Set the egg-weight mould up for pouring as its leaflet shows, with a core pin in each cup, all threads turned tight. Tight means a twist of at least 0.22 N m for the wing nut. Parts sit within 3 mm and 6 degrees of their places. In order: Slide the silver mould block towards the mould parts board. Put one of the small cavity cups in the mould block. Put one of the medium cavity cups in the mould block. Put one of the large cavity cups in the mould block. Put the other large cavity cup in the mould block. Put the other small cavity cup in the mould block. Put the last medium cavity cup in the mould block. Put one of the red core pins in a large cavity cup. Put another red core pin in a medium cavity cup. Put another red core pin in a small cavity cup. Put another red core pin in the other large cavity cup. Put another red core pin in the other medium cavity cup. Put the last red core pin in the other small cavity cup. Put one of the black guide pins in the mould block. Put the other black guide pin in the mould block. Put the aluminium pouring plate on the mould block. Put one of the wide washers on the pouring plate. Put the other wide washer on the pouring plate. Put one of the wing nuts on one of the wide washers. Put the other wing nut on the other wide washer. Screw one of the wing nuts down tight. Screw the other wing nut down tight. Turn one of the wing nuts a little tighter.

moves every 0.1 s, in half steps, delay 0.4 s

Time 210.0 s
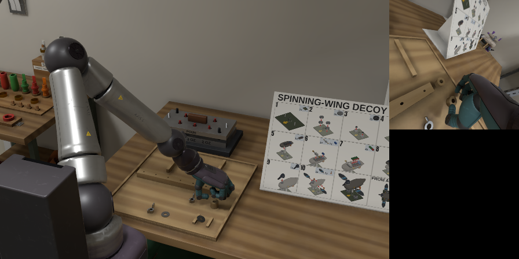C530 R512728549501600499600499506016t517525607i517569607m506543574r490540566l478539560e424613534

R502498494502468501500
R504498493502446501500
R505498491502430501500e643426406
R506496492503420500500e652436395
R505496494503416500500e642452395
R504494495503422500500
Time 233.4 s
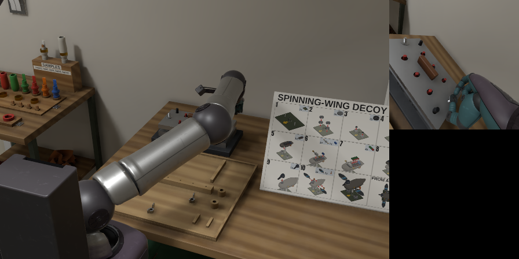C530 R526715639502600502504498600009t518530607i518563608m506545565r490542558l478541552e508652524

R500514497
R500512497
R500508497
hold
hold
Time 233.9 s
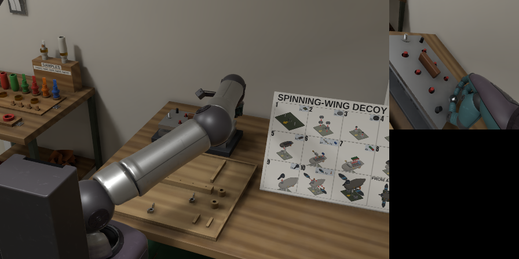C530 R526718639502600502504498600009t517529607i518562608m506545565r490543557l478541552e509653525

hold
R498500499i501496498
R498498499t500501499i500498499
Rt500499500i500501500
R498492499t500497501i500503500
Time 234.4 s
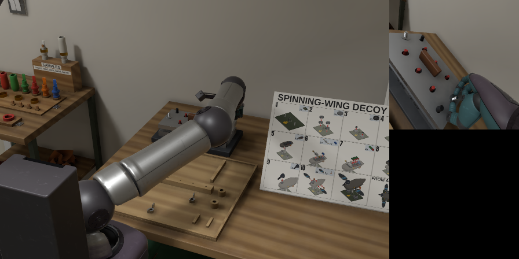C530 R526720639502600502504498600009t517529607i518562608m506545565r490543557l478541552e509654525

R497472497t499495501i499505500
R495450491500504500500t499492500i499508500m500499504r500500502l500499502
R485444462500520500500t500496500m500500506l500499503
R472454424500538500500t500499499m500500506r500497504e492386434
R460480386500556500500m500500505r500499504l501498503e467346421
R449506361502568501500m500499504l501498503e428326433
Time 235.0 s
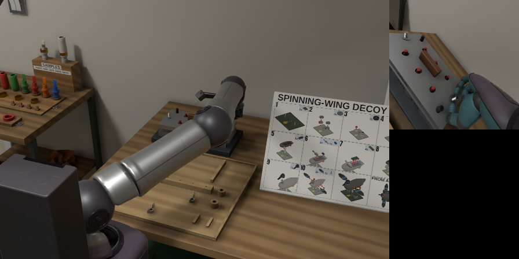C530 R526719639502600501504499600013t517526608i518565608m506545565r490543557l478541552e509653525

R445524347502576501500r500500502l501499503e385324459
R444532342502578501500m500500501r500500502e355338484
R446530340502580501500r500500502e344366497
R447528339502580501500r500500502l500500501e352396499
R447526342502582501500l500500501e375424495
